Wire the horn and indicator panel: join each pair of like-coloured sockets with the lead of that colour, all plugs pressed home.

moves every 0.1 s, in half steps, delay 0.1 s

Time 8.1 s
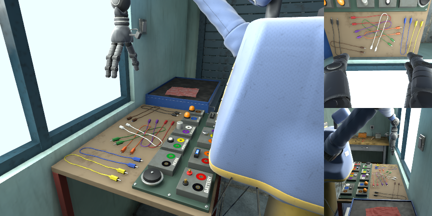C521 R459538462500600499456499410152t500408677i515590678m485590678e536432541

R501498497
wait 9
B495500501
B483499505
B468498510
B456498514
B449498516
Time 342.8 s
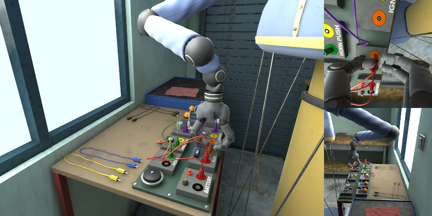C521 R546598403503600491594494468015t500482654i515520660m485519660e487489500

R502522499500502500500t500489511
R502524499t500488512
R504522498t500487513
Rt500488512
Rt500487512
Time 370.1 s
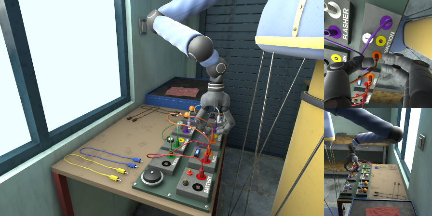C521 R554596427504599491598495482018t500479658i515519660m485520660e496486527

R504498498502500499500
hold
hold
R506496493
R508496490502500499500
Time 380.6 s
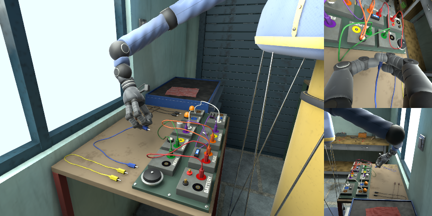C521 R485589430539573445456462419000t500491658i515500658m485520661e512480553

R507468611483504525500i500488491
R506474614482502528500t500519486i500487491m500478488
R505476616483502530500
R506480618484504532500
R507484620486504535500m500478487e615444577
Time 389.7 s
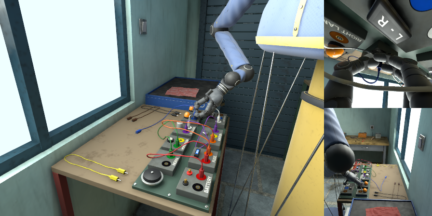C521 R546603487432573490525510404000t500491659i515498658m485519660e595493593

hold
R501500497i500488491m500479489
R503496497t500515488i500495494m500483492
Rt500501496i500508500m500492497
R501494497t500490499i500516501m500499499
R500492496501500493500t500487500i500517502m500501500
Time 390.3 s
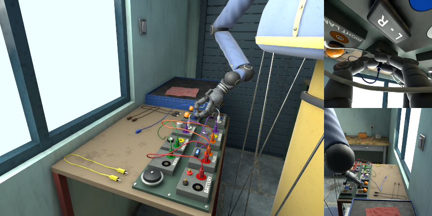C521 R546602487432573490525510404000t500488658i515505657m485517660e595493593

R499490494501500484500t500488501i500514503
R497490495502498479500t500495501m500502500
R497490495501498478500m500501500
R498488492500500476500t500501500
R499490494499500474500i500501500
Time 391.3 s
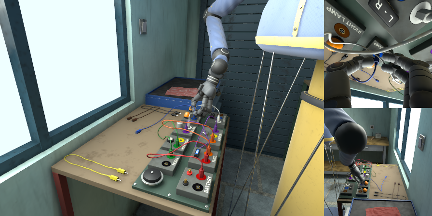C521 R545599484463593491527502404018t500479659i515519660m485520660e582470599

R501492497502498479500
R502492499502500479500
R500492500501500478500
R499492498502500475500
R497492497503500472500
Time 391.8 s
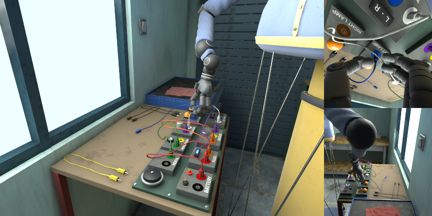C521 R545597484480598491528497404018t500479659i515519660m485520660e571469597

R497492497503500472500
R499492498503500479500
hold
hold
hold
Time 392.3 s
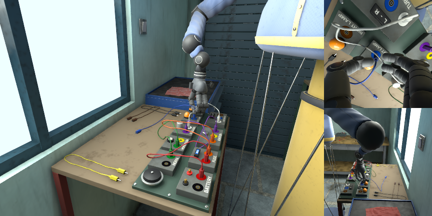C521 R544596484494600492527494404018t500479659i515519660m485520660e563471593

hold
R501498497
hold
R499498494
R499498489500502500500
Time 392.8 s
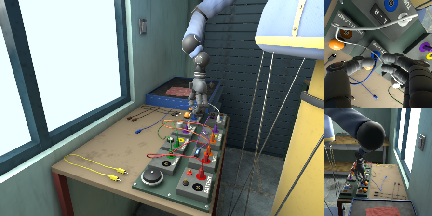C521 R544596483494600492527494404018t500479659i515519660m485520660e562472593

R502500490
R502502495
R503504497
R503508497
R503508497
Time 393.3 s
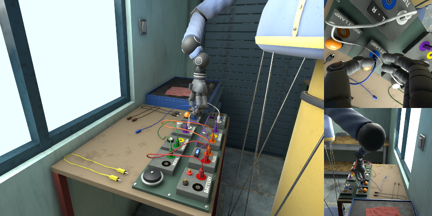C521 R544597482494600493526494404017t500480657i515519660m485520660e561473592

R501510497
R501510497
R503510497t500497504
R503512497t500496505
R503512497t500496506
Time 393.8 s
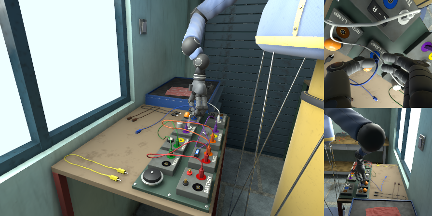C521 R544598483494600493526495404015t500482654i515519660m485520660e561474592

R503512497t500495508
Rt500494508
Rt500493509
Rt500492510
Rt500491511
R503514497t500490511
R503518497498500501500t500489511
R503520497t500489512
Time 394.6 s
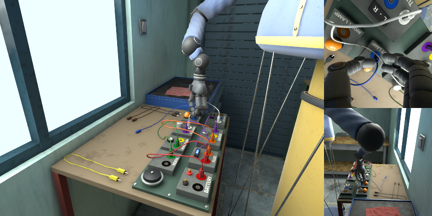C521 R544598483493600493526495404015t500482655i515519660m485520660e562473592

R503522497497500499500t500488512
Rt500487513
Rt500486513
Rt500487512
R505518496t500486512
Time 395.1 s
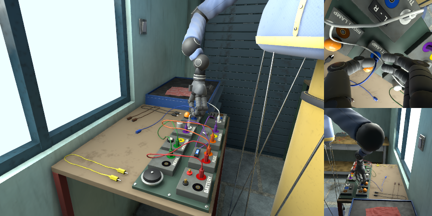C521 R544599483494600492526494404016t500481657i515519660m485520660e562473592

hold
R504508498
R503498503t500486511
R503498503
R503502501t500492504
Rt500507493
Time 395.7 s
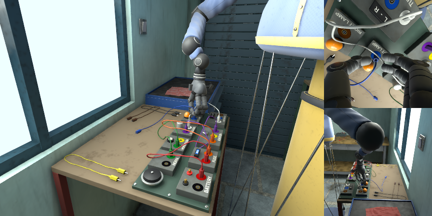C521 R544599484494599492527494404029t500468668i515519660m485520660e563472593

Rt500511491
hold
hold
R500488500
R497478503503500501500
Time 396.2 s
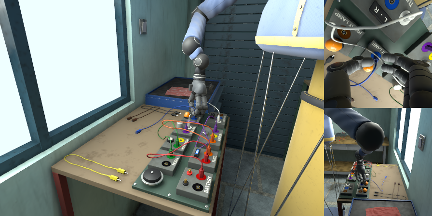C521 R544598484494599492526493404019t500478659i515519660m485520660e564471593

R497468503
R496460502500502500500
R484450494496512500500
R466444485491524500500
R451460479487542500500e501470506
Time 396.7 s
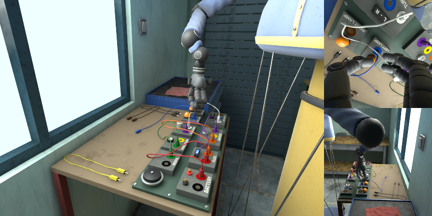C521 R540587484493599490520492402018t500479659i515519660m485520660e564466595

R441480472481558498500
R438494471477564498500
R440500475476564496500
R444504475476562496500
R444506475474562497500
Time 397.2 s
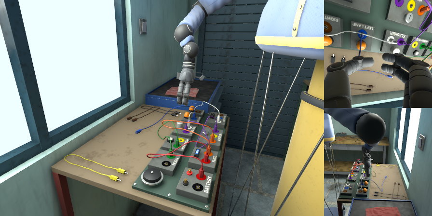C521 R525584478488597479471476407018t500479659i515519660m485520660e564464596

R444510475471562496500
R443510478471562494500
R442514479470562492500
R441518477470560492500e504508500
R439520478467560491500
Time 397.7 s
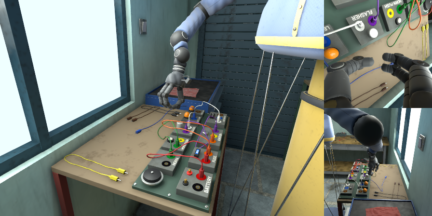C521 R507587470476590463421460454018t500479659i515519660m485520660e566467596

R437520478465558492500
R440526479465556490500
R438530480465556490500
R433536478463554491500
R433544478463548491500
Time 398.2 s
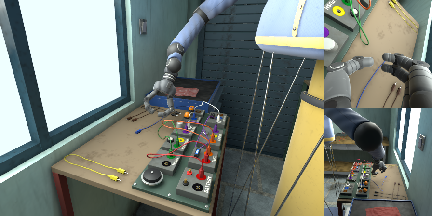C521 R488594464462579452407465515018t500479659i515519660m485520660e565476592

R439552482471536494500
R449554486483522497500e484548474
R469538490493512499500
R489518496498504501500
R502508499
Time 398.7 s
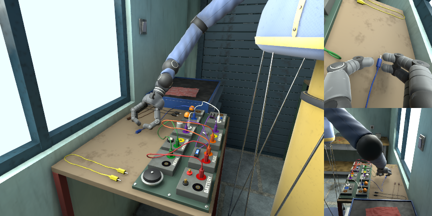C521 R474606460455572448413476543018t500479659i515519660m485520660e562487587

R504502498
hold
hold
hold
R498504501
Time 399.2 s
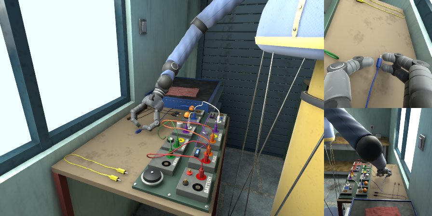C521 R475607460454572448413476543018t500479659i515519660m485520660e562487587

R495512504
R495514503499498503500
R496514500
R498512496500500500500
R498510496
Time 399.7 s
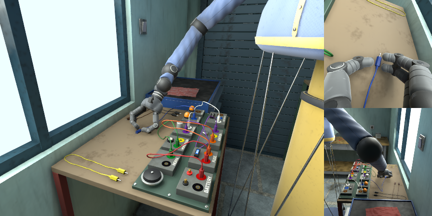C521 R473611461454571447413475542018t500479659i515519660m485520660e561490585

hold
hold
Rt500502500i500496500m500496500
Rt500503500i500495500m500495500
Rt500504500i500495500m500495500
Rt500504500i500495500m500495500
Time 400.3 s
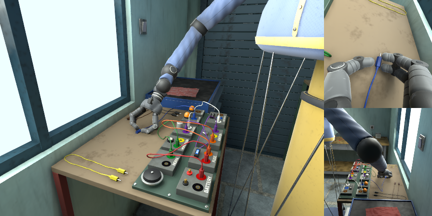C521 R473612461454572447413476542013t500481659i515516660m485517660e561490585

Rt500504500i500495500m500495500
R504502498t500504500i500495500m500495500
Rt500504500i500495500m500495500
Rt500504500i500496500m500495500
Rt500503497i500497498m500496498
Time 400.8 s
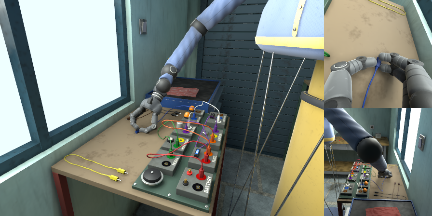C521 R472612461454572447413475542003t500486659i515509660m485515660e561490585

Rt500510492i500492494m500490494
Rt500517487i500487491m500483491
Rt500519486i500487491m500480489
Rt500519487i500490495m500478489
hold
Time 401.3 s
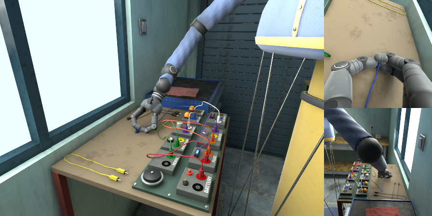C521 R473612461454572447413475542000t500488657i515500655m485517660e561490585

Rt500519487m500477488
Ri500491494m500476487
hold
R502500499
R504486500
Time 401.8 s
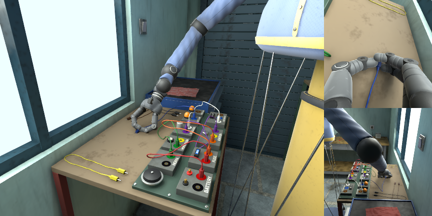C521 R473612461454572448413475542000t500489658i515499656m485517661e561490585

R510468502
R527440505503494505500t500519488
R550420508508488512500t500516490i500494496m500479488
R572424513514476520500t500512493i500497498m500481491e539432541
R586438515521466530500e544434539
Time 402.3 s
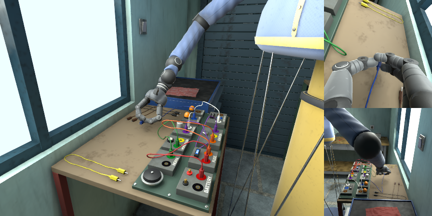C521 R483597463453571447412465532000t500489659i515499657m485517662e568478592

R590452518525460535500t500514491i500495496m500480489
R591464520528458538500t500516489i500493495m500479487
R588472519529458539500t500518487i500492494m500477486
R587478517530460537500t500520486i500490493m500475485
R588482519535458537500
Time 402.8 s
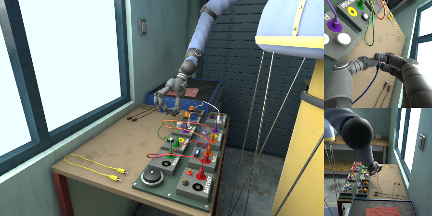C521 R507587469449569448426434485000t500489659i515499657m485516662e580465600

R588486519536458539500t500521485i500489492m500474484
R585488518536460536500
R584492519538460535500
R581494518540460534500
R584496519542460533500t500522484m500475486
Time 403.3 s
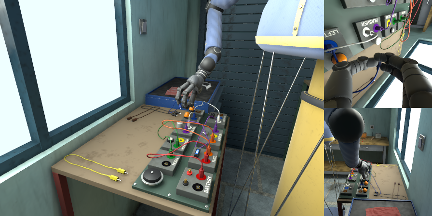C521 R528584474446569451462429441000t500489659i515499657m485516662e588459603

R582498519542460533500
R581498518543460531500
R581502518544462528500
R578504517546462527500
R579506518548462526500e512522497
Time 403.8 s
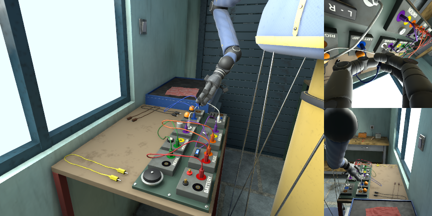C521 R552585481443572460513460409000t500490659i515499657m485517662e595459604

R582508519549462526500
R582512519548464524500
R584520519547466520500
R578532517538472515500
R567540511527480512500
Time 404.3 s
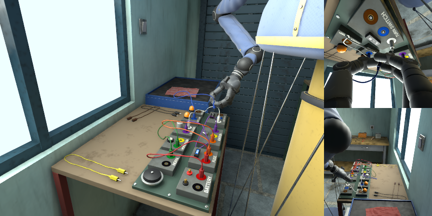C521 R572589487441575471546502411000t500490659i515499657m485517662e599468603

R540532506516490506500
R516518501t500521484i500490492m500475486
R504508498t500519486i500491494m500477488
R501504497t500516489i500494496m500480490
Rt500513491i500496497m500482491
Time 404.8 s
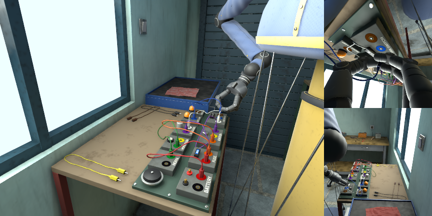C521 R580595489440575474551512415000t500489659i515499657m485517663e603477600

Rt500511493i500498498m500484493
hold
hold
hold
hold
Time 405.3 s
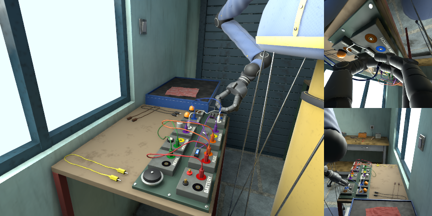C521 R580595489440575474551512415000t500489660i515500658m485516663e603477600

hold
hold
hold
hold
hold
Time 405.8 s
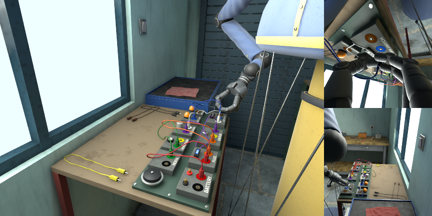C521 R580595489440575474551512415000t500489660i515500658m485516663e603477600

hold
R501502497499498503500
R502506499500498509500
R502508499500496513500
R502510499
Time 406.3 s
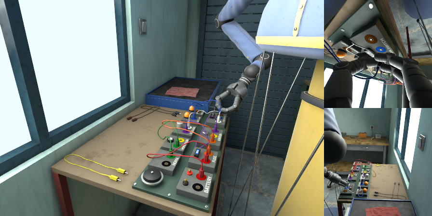C521 R580597489436572472552514416000t500489660i515500658m485516663e604479599

R501510497
R501508497501500502500
R501504497
R501502497
R500502500
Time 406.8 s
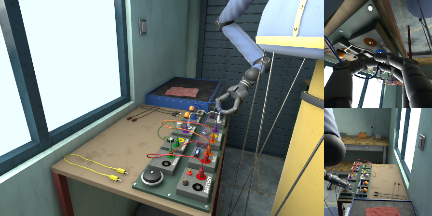C521 R580599489435571472552515416000t500489660i515500658m485516663e605482599

R500502500
R501502497
R501502497
R501502497
R501504497
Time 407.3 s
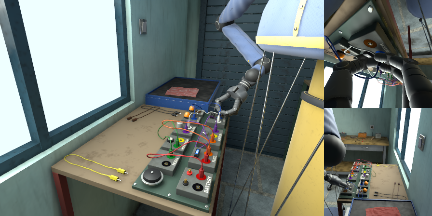C521 R580600489435571472552515416000t500489660i515500658m485516663e605482598

R501506497
R501506497t500514491i500495497m500483491
R501496497t500517488i500492495m500480489
hold
hold
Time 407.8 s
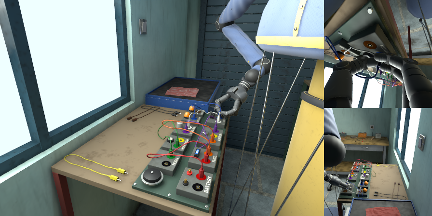C521 R580600489435571472552515416000t500489660i515500658m485516663e605482598

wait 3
Rt500514491i500495497m500483491
R503500497t500512492i500497497m500484492
R503504497
R503506497499500498500t500513491i500496497
R503506497501500497500t500515490i500494496m500482491
R501504497501500497500t500517488i500493495m500480489
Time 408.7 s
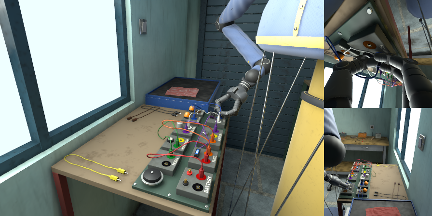C521 R580601489435571472552515416000t500489660i515500658m485516663e605483598

R501504497502500495500t500519486i500491494m500478488
R503504497502500495500t500521484i500490492m500476486
R501506497502500495500t500523483i500488491m500475485
R501508497502500495500
R501510497504500494500
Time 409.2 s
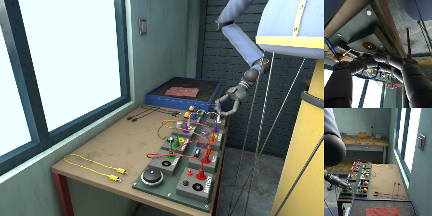C521 R580602489438574473553514416000t500489660i515499658m485516663e604482599

R502510499504500494500
R501506497502500495500
hold
hold
R502502499t500522483m500477487
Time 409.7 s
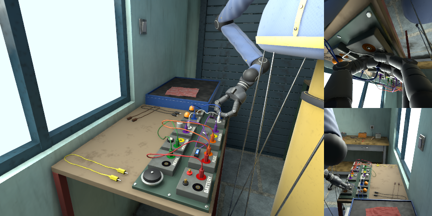C521 R580603489441576475553513416000t500489660i515499658m485516663e603481599

R502500499t500515488i500496495m500481489
R502498499t500501495i500510500m500493495
R501496497t500491499i500516502m500502498
R501492497501500493500t500490500i500517503m500504498
R498490496504500485500t500490501i500514503m500505499
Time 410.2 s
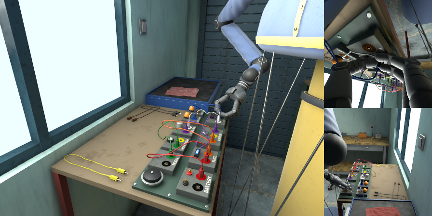C521 R580603489441577475553513416005t500485658i515509658m485516660e603480599

R495486494508500470500t500496501i500509502
R495482489512500459500t500499500i500504501m500501500
R497484493510498465500t500501500i500501500
R497486495507498472500
R499490494505500478500
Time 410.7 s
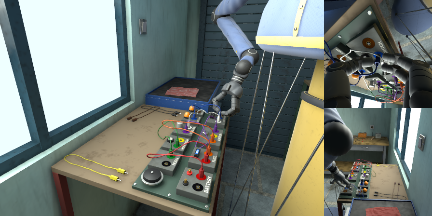C521 R579600488465592482556505417018t500479659i515520660m485520660e596467602

R499490494506500480500
R501490493505500478500
R502490495505500478500
R498492496504498480500
R500492496504498480500
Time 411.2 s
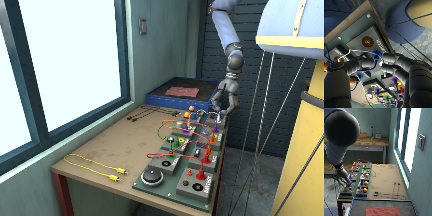C521 R579598487482598487556499417018t500479659i515519660m485519660e590461603

R500492496504500480500
R501492497506500480500
R500494500506500484500
hold
hold
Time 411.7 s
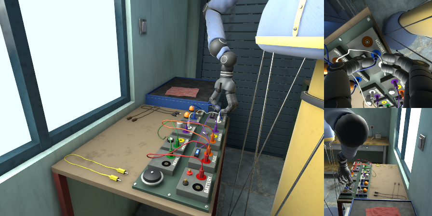C521 R579596487496599490556494417018t500479659i515519660m485519660e582465601

hold
hold
hold
R501498493
R502498490
